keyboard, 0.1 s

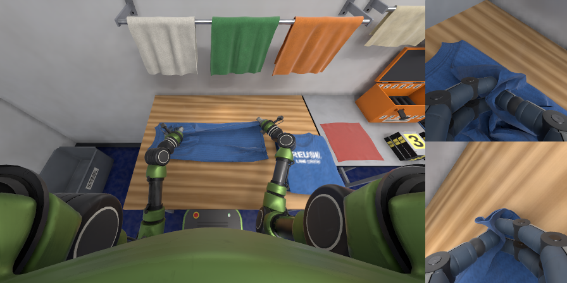R 288 676 514, 0 67 74, 71 52 -47, 0, tips 0 -4 141, 12 7 144, -12 7 144. L -206 631 433, -22 58 79, 88 -24 42, 0, tips 0 4 140, 12 -8 144, -12 -6 144. Base. Head 0 60. Camera 1558, 0 87 50, 100 0 0

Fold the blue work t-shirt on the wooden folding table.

R> d1 f1 s2 i1 q1 l1 L> a2 f4 s4 i1 e1
